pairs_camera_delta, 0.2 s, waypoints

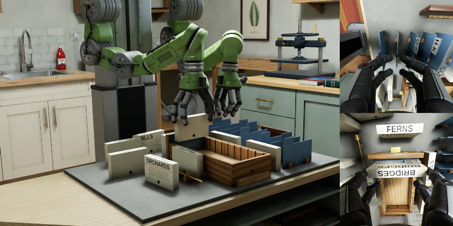R 80 14 1444, 2 98 19, 82 -13 55, 121, tips 18 -68 147, 18 69 146, -18 49 150, -18 -49 150. L 206 -2 1642, -7 99 12, 58 14 -80, 15, tips 18 15 146, 18 -15 146, -18 -15 147, -18 15 147. Base. Camera 446, -3 -98 -19

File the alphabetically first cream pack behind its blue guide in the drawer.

R: position x=-1 y=+9 z=+2 grip=-15 thumb thumb_x=+0 thumb_y=+12 thumb_z=+3 index index_x=+0 index_y=-19 index_z=+3 middle middle_x=+0 middle_y=+0 middle_z=+0 ring ring_x=+0 ring_y=+0 ring_z=+0 | L: position x=+0 y=+0 z=+0 grip=+1 thumb thumb_x=+0 thumb_y=+0 thumb_z=+0 index index_x=+0 index_y=+0 index_z=+0 middle middle_x=+0 middle_y=+0 middle_z=+0 ring ring_x=+0 ring_y=+0 ring_z=+0 | base forward=+0 left=+0 turn_left=+0.0
